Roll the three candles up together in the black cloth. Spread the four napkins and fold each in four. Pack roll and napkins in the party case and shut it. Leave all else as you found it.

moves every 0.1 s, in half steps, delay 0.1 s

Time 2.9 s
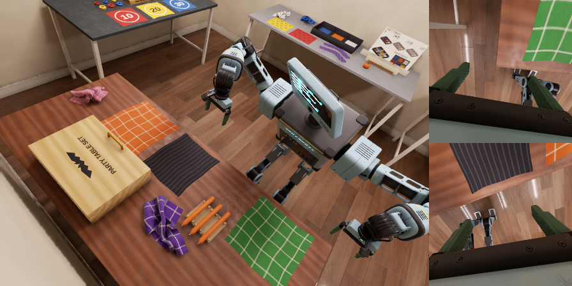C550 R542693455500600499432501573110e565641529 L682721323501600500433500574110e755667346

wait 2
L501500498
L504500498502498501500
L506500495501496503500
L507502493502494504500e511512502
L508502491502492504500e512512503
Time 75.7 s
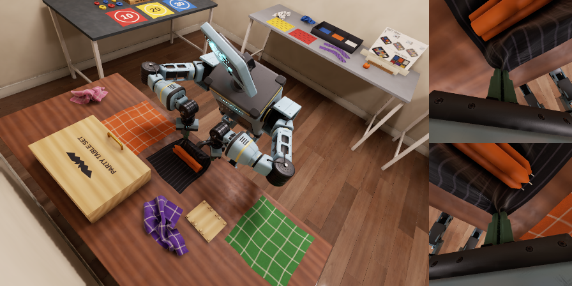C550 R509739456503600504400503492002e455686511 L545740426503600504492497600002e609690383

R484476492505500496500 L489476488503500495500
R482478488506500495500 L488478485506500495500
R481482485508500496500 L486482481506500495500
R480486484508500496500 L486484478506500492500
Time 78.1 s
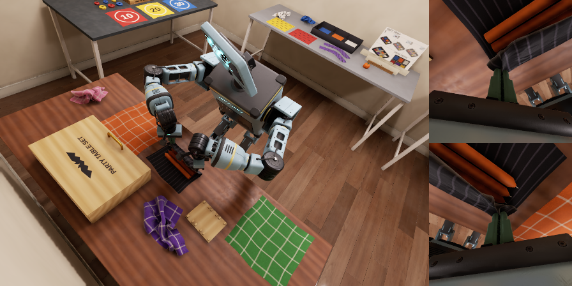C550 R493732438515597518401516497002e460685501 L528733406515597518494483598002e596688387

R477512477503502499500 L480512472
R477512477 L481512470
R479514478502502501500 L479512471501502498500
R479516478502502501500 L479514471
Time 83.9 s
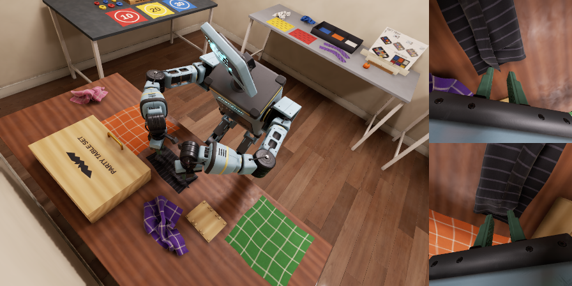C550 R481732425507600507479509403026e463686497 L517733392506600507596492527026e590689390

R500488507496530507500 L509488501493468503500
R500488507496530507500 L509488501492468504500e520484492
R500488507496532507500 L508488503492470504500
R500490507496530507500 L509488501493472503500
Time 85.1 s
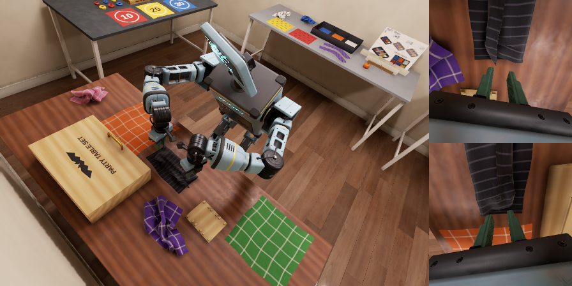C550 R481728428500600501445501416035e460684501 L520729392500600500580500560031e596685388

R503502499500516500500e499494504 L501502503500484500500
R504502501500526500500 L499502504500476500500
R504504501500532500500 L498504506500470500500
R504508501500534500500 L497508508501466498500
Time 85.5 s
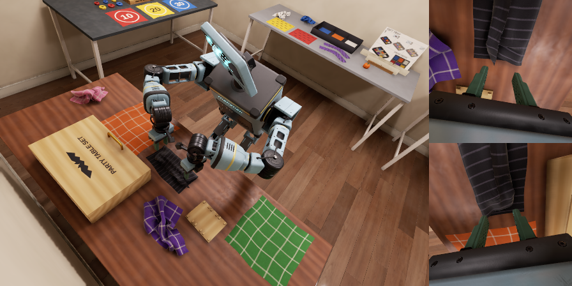C550 R482728428500600501431501427046e460683502 L520730393500600500569500573046e596686388

R504504501499534502500 L497504508500464500500
R504504501499534502500 L497502508500464500500
R506504502500536500500 L498504506500464500500
R506504502498536499500e499494502 L498504506500466500500
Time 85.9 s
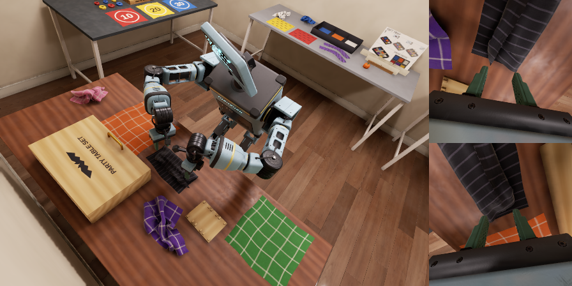C550 R483729428499600500417500445046e460684502 L519730395500600500550500587046e595686388

R504504501498534499500 L497504508500466500500e497498501
R504504501500534500500 L497504508500466500500e499492502
R504504501500536500500 L497504508500464500500e499494502
R506504499500536500500 L499506509500464500500e497504501
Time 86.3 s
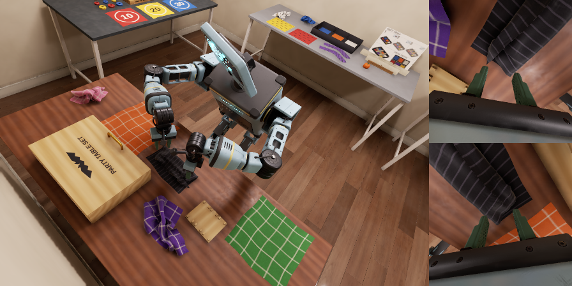C550 R484730428500600500405500469046e460683502 L518731396500600499525500597046e594686388

R506506502500534500500 L499506509500466500500e497504501
R506504502500534500500 L497504508500466500500
R503504502500536500500 L497504508502464501500
R504506501500536500500 L497506508502464501500
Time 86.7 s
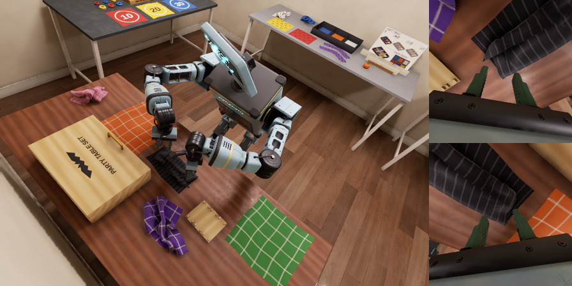C550 R485731429500600500400500495046e460683502 L518732398500600499499501600046e594686388

R506504499500534500500 L498504506500466500500
R506504502500534500500 L498504506500466500500
R506504502500534500500 L498504506500466500500
R504504501497536501500 L497504508500466500500
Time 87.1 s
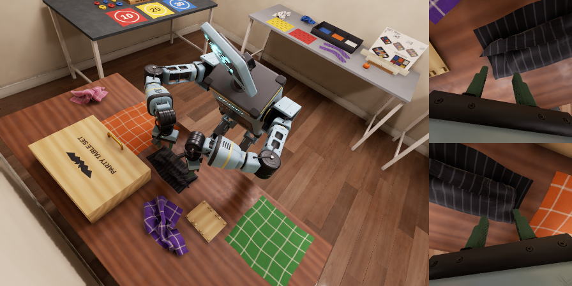C550 R486732429500600500403500525046e460684501 L517734399500600500469500595046e593687389

R504504501497536501500 L499504509501466498500
R504504501500534500500 L499504509501464498500e493496503
R504504501500534500500 L497504508500464500500e496492502
R504506501500536500500 L498504506500466500500
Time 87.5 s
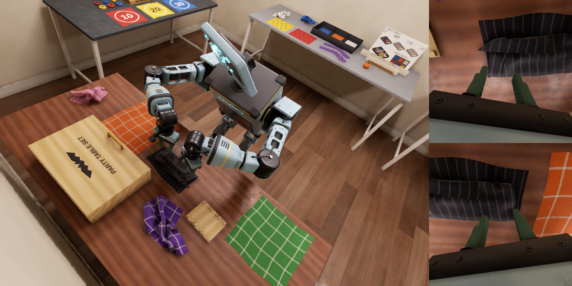C550 R487733429500600500413500550046e460684502 L517734401501600500445501584046e592687389

R504506501500534500500 L498504506500468500500
R504508501500528500500e501496498 L498510506500470500500
R504512501500522500500 L498512506500478500500
R502518501500512500500 L501518503500488500500
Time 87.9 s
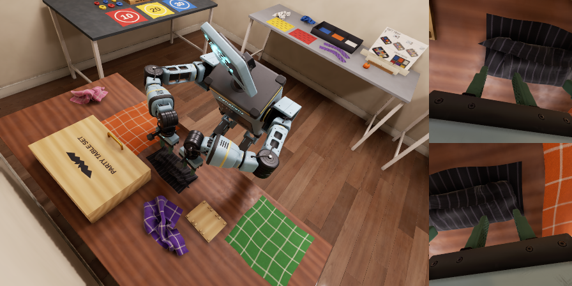C550 R488735429500600500426500567046e460684501 L517736403501600500429501570046e592688389

R500524500500504500500 L500524500
R500526500 L500528500
R500524500 L500526500
R500520500 L500520500
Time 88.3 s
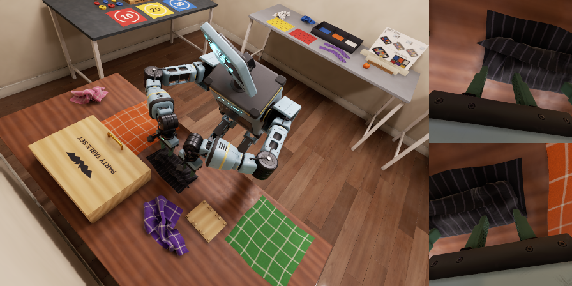C550 R488740429500600500427500569046e460686501 L517741403501600500427501569046e592690389

R500514500 L500514500
R500508500
L500502500
hold
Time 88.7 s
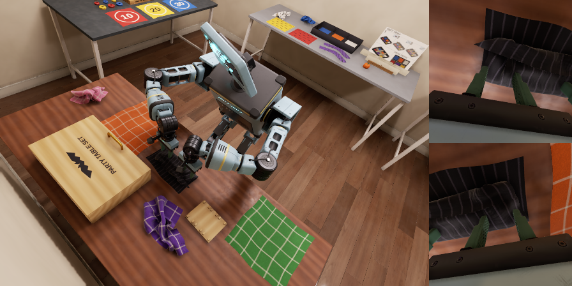C550 R488742429500600500427500569046e460688501 L517744403501600500427501569046e592692389

hold
R497500498 L496500495
R493500493 L492500490
R489502488 L488502485
R485502483 L485504483501500503500
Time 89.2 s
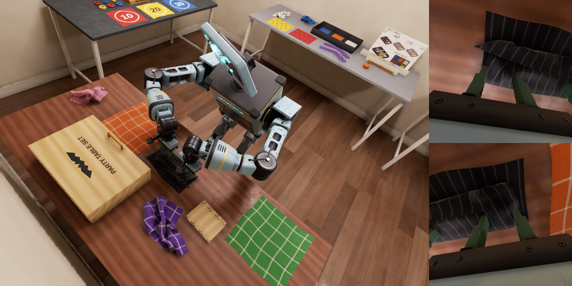C550 R487742428500600500427500569046e460688501 L516744401501600500427501569046e591692389

R484502482 L484502482
R484500482 L484500482
R484500482 L484500482
R484500482 L485500480
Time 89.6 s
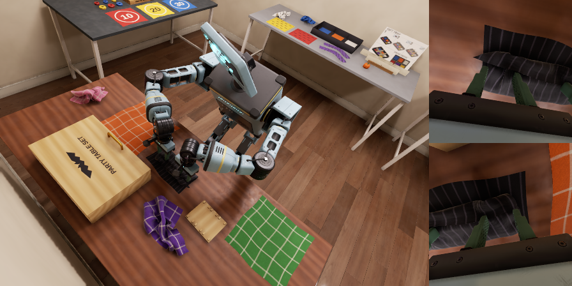C550 R484742424500600500427500569046e462689498 L512744397500600500427500569046e589692391

R484502482 L485502480
R485506483 L485504483
R485508483e508498488 L485508483e487496508
R485510483 L485510483
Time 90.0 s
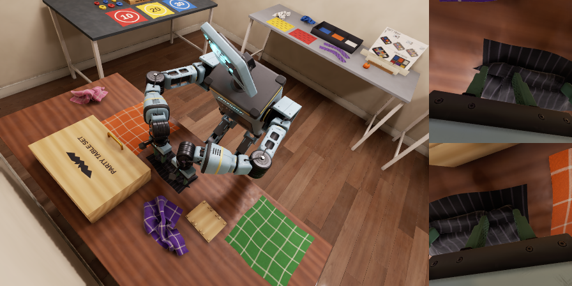C550 R480743420500600500427500569046e464689496 L509745393500600500427500569046e586692392

R485510483 L485510483
R485510483 L485510483
R485508483 L485510483
R485508483 L485508483
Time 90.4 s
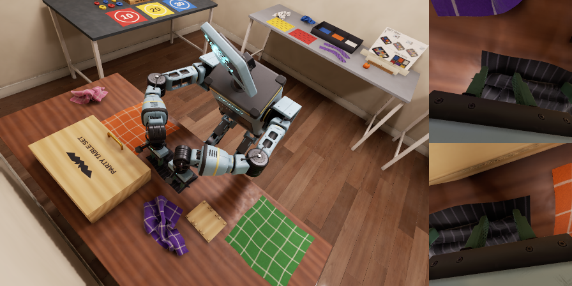C550 R478745417500600500427500569046e465690493 L506747390500600500427500569046e583693394

R487506487 L487506487
R491504492 L491504492
R496502495 L496504495
hold
